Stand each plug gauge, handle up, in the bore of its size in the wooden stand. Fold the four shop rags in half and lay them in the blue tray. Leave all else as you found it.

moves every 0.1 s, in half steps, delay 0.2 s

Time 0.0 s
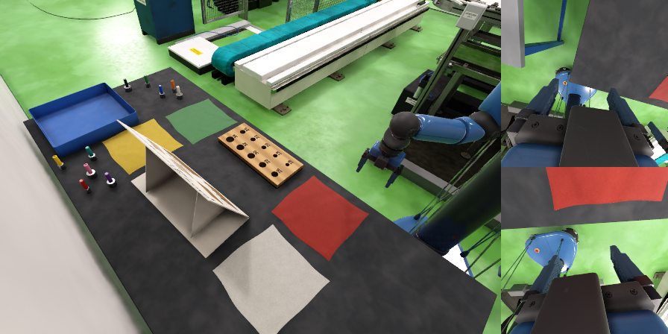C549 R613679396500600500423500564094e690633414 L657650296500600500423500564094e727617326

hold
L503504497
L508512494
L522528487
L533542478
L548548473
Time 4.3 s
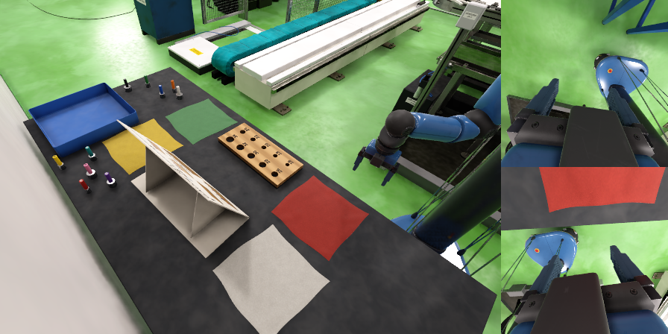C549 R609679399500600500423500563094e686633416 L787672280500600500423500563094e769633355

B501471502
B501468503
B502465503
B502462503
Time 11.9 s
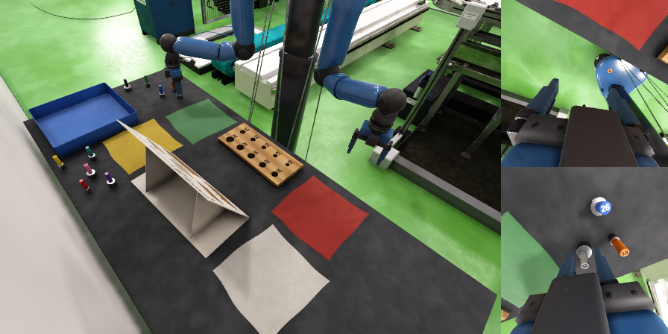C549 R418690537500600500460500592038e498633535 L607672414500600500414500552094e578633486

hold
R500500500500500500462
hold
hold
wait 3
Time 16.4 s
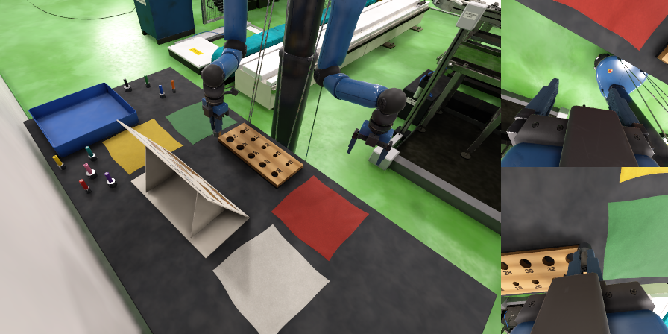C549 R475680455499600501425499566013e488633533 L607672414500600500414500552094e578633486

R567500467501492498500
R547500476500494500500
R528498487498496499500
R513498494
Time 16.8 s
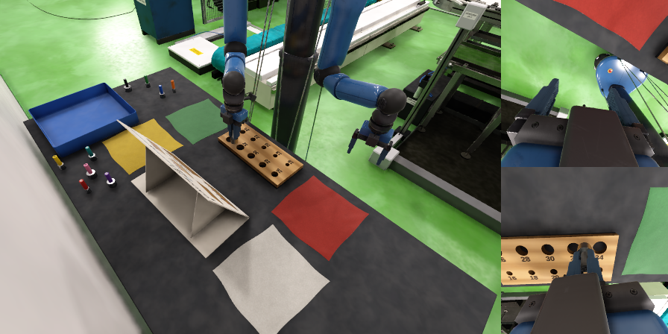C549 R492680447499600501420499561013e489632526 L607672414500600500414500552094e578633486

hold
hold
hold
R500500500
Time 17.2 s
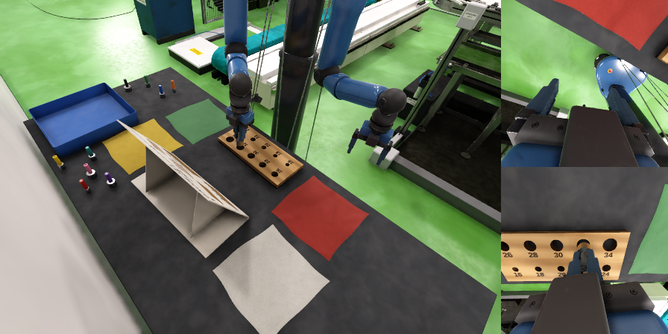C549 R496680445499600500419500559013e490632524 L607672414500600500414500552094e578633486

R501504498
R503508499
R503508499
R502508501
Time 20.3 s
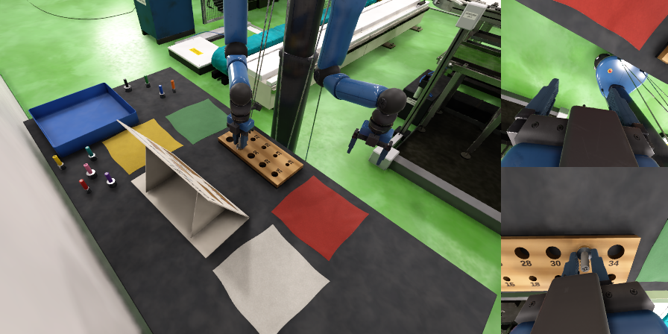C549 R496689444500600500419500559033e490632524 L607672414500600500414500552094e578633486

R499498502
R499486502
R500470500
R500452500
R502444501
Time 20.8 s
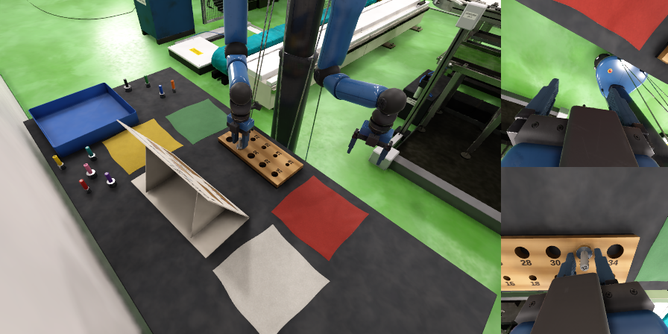C549 R496688445500600500419500559037e490632524 L607672414500600500414500552094e578633486

R502462501
R500486500
hold
hold
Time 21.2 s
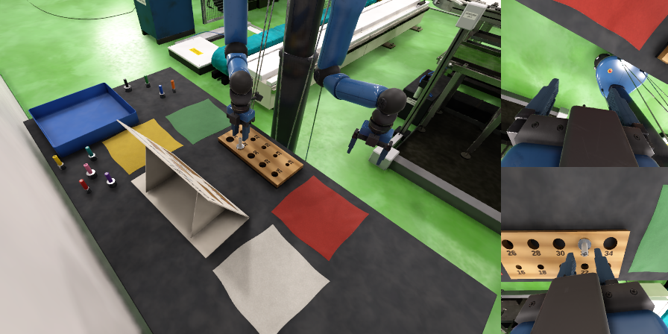C549 R496678444500600500419500559037e490632523 L607672414500600500414500552094e578633486

R490500505
R478500509500502500500
R459500519500506500500
R439498527500510500500
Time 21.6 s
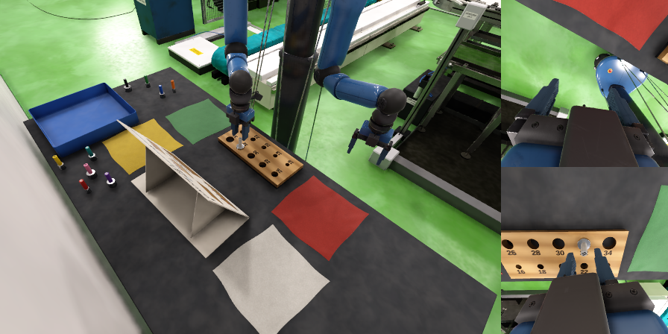C549 R495678445500600500419500559037e490632524 L607672414500600500414500552094e578633486

R425498532500512500500
R416498538500512500500
R414498539500512500500
R413498541502512501500
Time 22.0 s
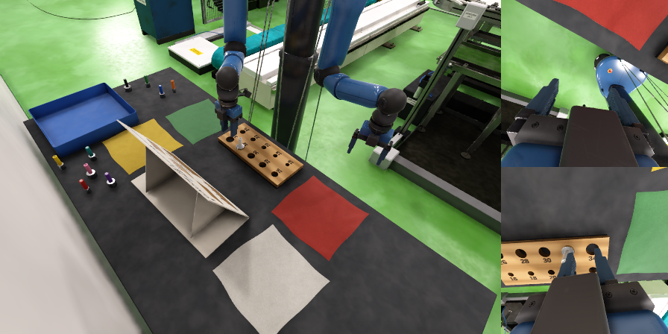C549 R483677450500600500424500565037e488633529 L607672414500600500414500552094e578633486

R413498541501512503500
R413500541501512503500
R414500544502510501500
R415500546500510500500
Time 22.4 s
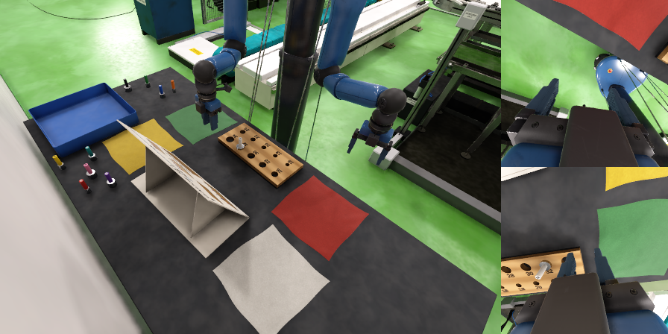C549 R466677458501600500429500571037e488633534 L607672414500600500414500552094e578633486

R417500549499512502500
R418500551501512503500
R421500555501510503500
R422500557502510501500
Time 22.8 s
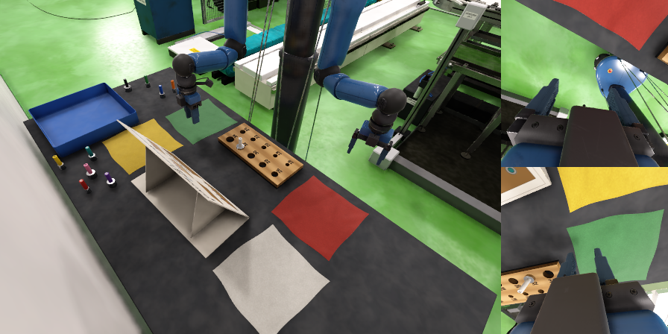C549 R445677469501600499436501577037e488633534 L607672414500600500414500552094e578633486

R424500558502512501500
R425502560501510503500
R426504563501510503500
R428502565502510501500
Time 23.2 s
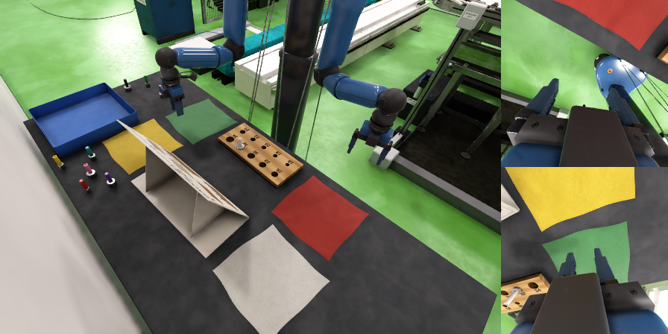C549 R428677481501600500443501582037e486633533 L607672414500600500414500552094e578633486

R428500565502510501500
R428502564502510501500
R426502565501510503500
R428502565501510503500
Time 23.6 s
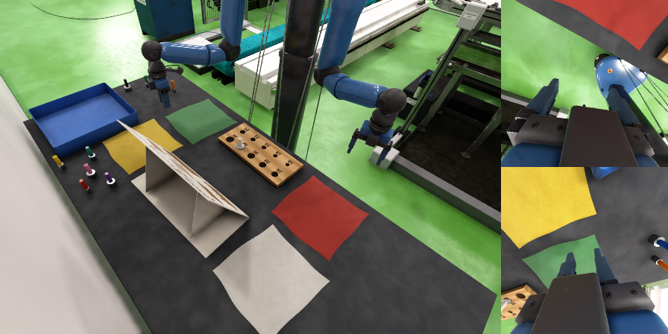C549 R412678496501600500450501586037e481633532 L607672414500600500414500552094e578633486

R428502565500510500500
R428502565500510500500
R428502565502510501500
R428502565502510501500
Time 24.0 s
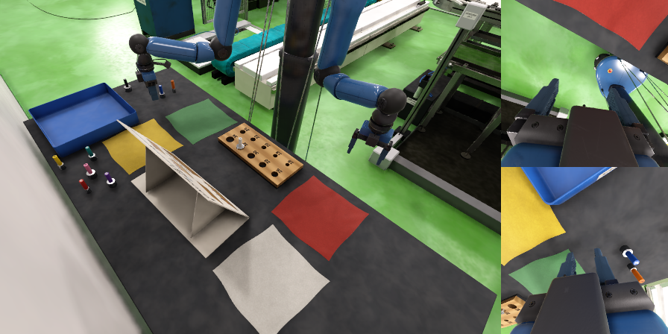C549 R398678508500600500455500590037e472631531 L607672414500600500414500552094e578633486

R428502564501510503500
R428502564501510503500
R428500564502510501500
R428500565500510500500
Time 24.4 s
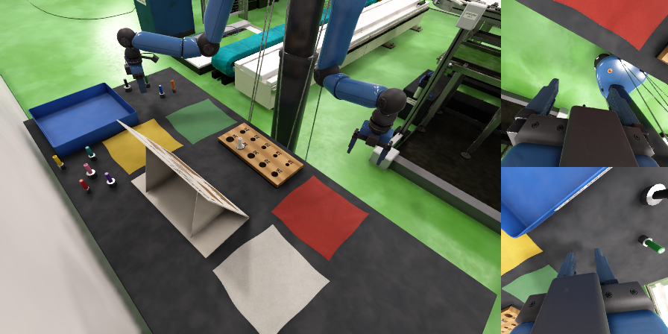C549 R380679524501600500464500593037e459628532 L607672414500600500414500552094e578633486

R430502566500508500500
R430502564501508503500
R437500558501510503500
R446500549500508500500
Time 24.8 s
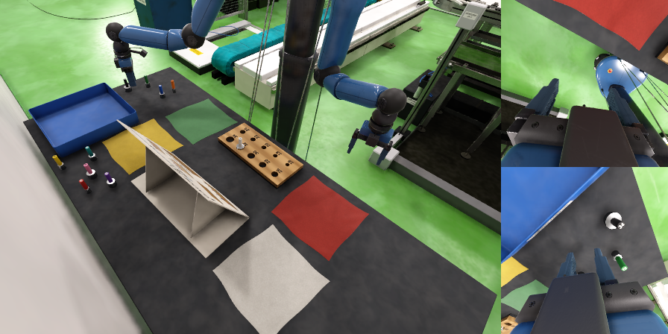C549 R364680539501600500470501595037e443621537 L607672414500600500414500552094e578633486

R463498533500504500500
R478498520501502503500
R490500509501502503500
hold
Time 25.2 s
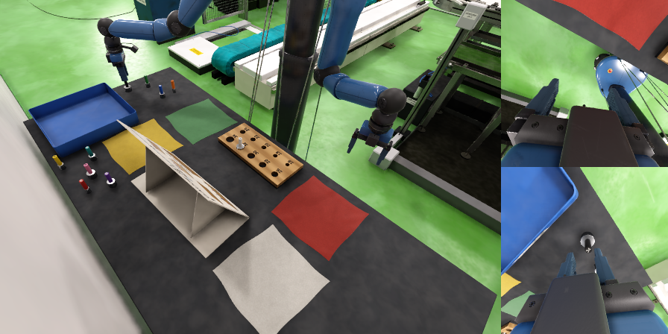C549 R352680550501600500476501597037e430611542 L607672414500600500414500552094e578633486

hold
hold
R498510499
R498522499
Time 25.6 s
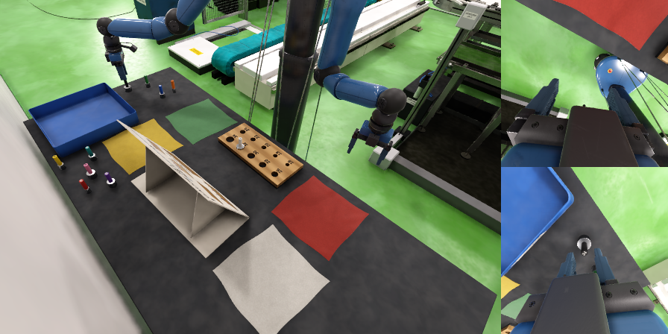C549 R351680551500600500476500597037e429611542 L607672414500600500414500552094e578633486

R498536499
R498544499
R498538499
R498524499
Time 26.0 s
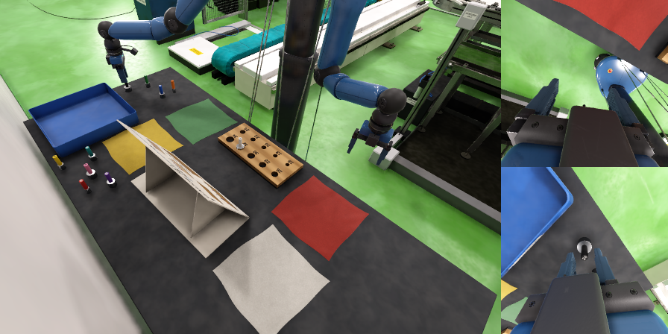C549 R350685551500600500476500597037e428609542 L607672414500600500414500552094e578633486

R500512500
hold
R502500501
R502500501500502500463
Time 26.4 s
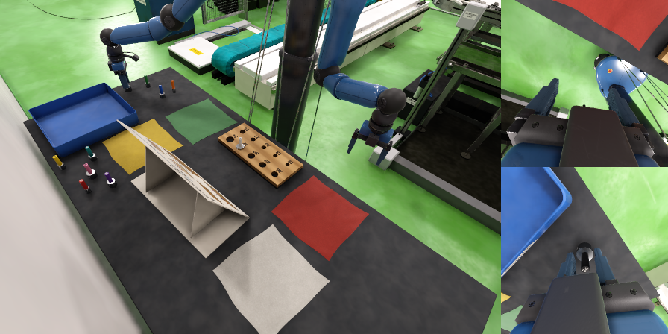C549 R350691551500600500476500597037e425607542 L607672414500600500414500552094e578633486

hold
R500498500500500500500
hold
R500500500
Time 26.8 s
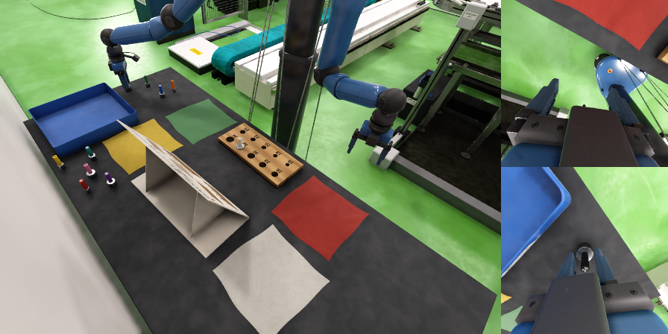C549 R350691551500600500477500597037e425607542 L607672414500600500414500552094e578633486

hold
hold
hold
hold
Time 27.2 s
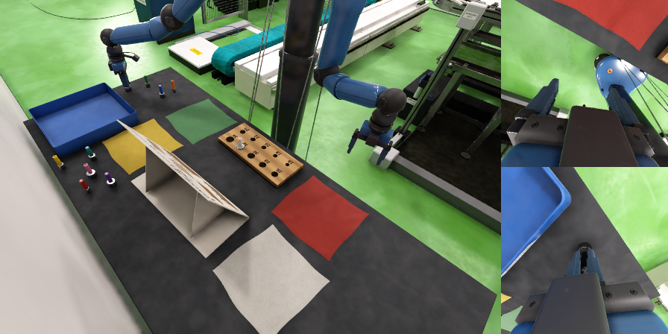C549 R350691551500600500477500597014e425607542 L607672414500600500414500552094e578633486

hold
R501490498
R501478498
R506460494500498500500
R513450488500496500500
R527454473500496500500
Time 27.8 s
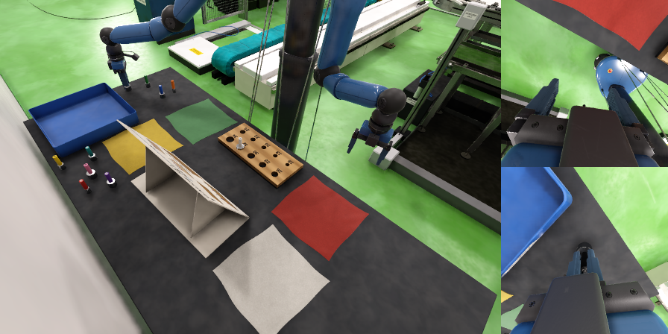C549 R350689550500600500477500597014e427608542 L607672414500600500414500552094e578633486

R542464460500494500500
R556480446500492500500
R563492438500490500500
R567498433499488497500
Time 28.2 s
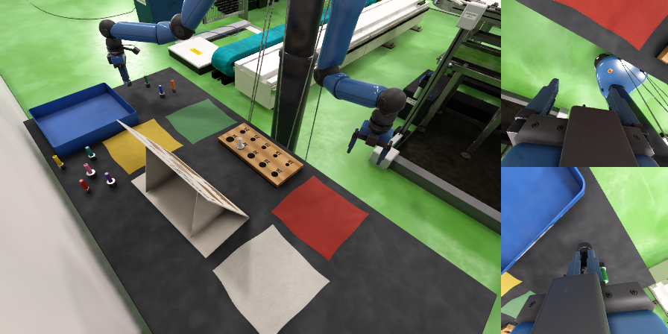C549 R356680545500600500474500596014e436616539 L607672414500600500414500552094e578633486

R569498433499490497500
R569498433500490500500
R567500433500490500500
R567500433498490499500
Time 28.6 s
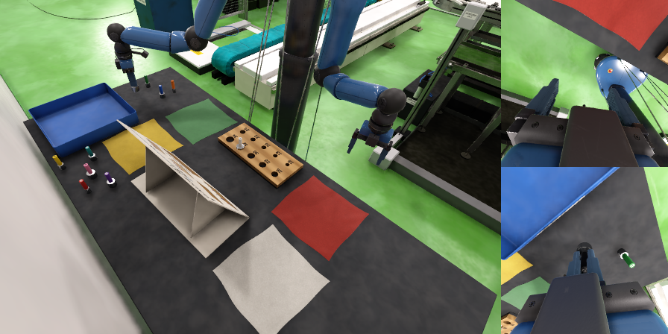C549 R370679530500600500466500594014e450624534 L607672414500600500414500552094e578633486

R567498433498488499500
R568498435500488500500
R568498435501490498500
R570498436499490497500
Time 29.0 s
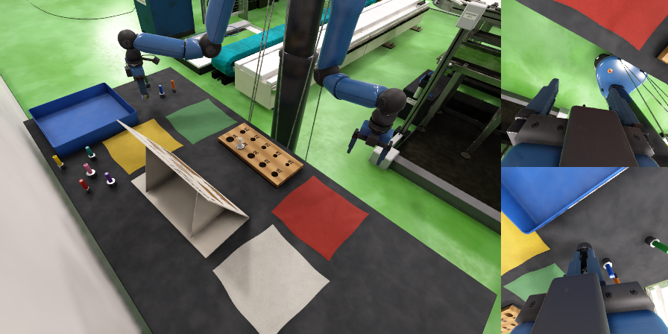C549 R385678515499600500458500591014e464629531 L607672414500600500414500552094e578633486

R569498438498490499500
R572500441500490500500
R576500442500490500500
R576500442498490499500
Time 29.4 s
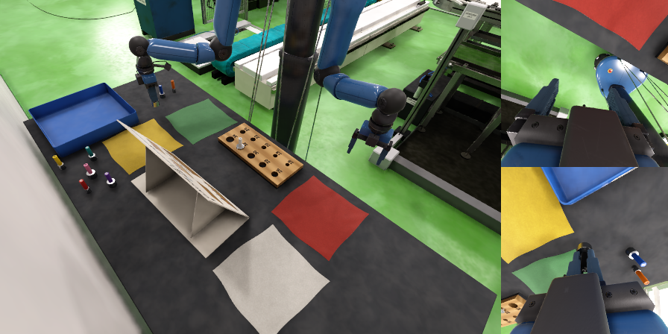C549 R401678501500600500451500587014e475632530 L607672414500600500414500552094e578633486

R576500442498490499500
R575500444498490499500
R575500444499490497500
R575500444501490498500
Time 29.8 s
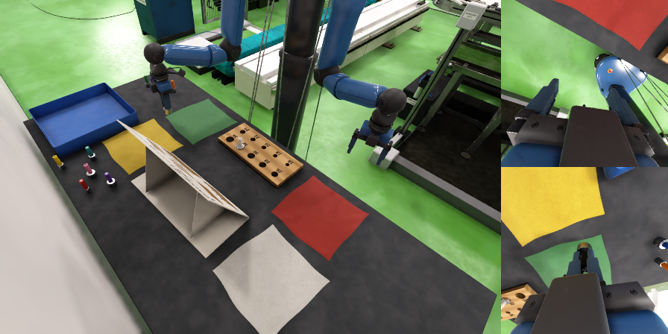C549 R418678488499600500444499583014e484633532 L607672414500600500414500552094e578633486

R577500445500490500500
R578500447498490499500
R580500450498490499500
R584502456498490499500
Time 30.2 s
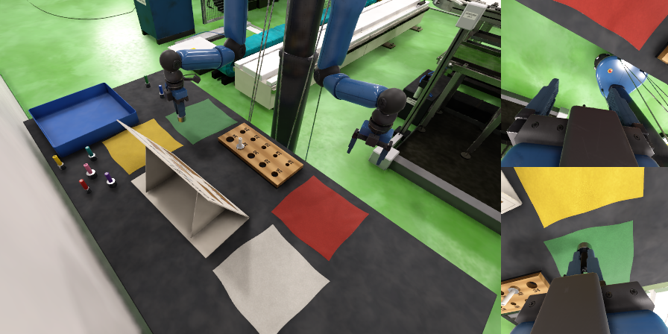C549 R435679476499600501438499578014e488633535 L607672414500600500414500552094e578633486

R586504463499490497500
R589504466501492498500
R590504468501492498500
R590504468499492497500
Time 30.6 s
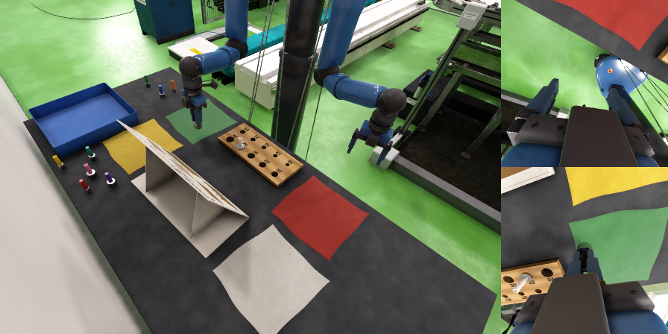C549 R454679467499600500432500573014e490633537 L607672414500600500414500552094e578633486

R587506470498492499500
R580506471500492500500
R568504476501494498500
R548500483499496497500
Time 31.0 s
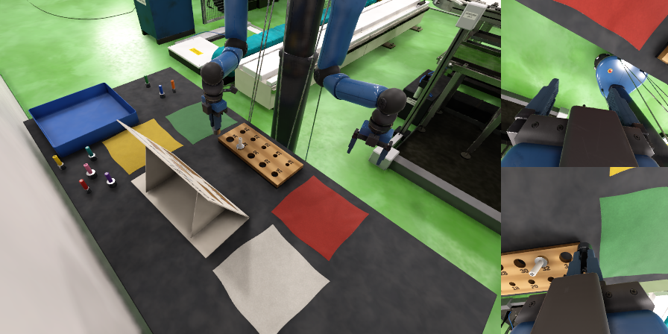C549 R471680461500600500428500570014e489633538 L607672414500600500414500552094e578633486

R529500489498496499500
R513500494
hold
hold
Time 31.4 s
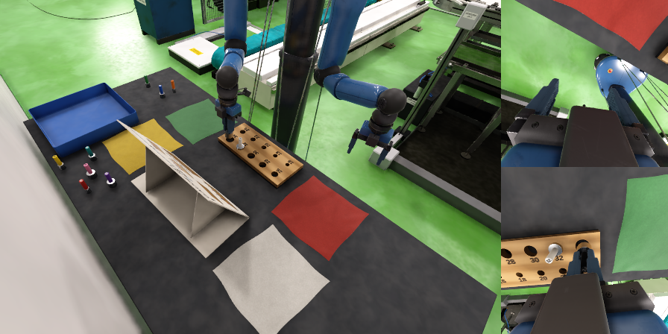C549 R485681456499600500425500566014e489633536 L607672414500600500414500552094e578633486

hold
R501504498
R501508498
R501508498
